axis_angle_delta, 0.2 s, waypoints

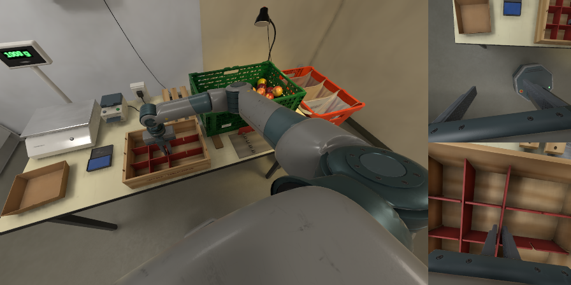R 577 -15 51, 0 0 -100, -21 -98 0, 15. L 354 453 349, 0 0 -100, 0 -100 0, 128. Base. Head -29 54. Camera 119 -33 681, 51 -28 -81, -48 -88 0

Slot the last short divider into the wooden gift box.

right position: 0.0 0.0 2.5
left position: 0.0 0.0 0.0
base: 0.0 0.0 0.0
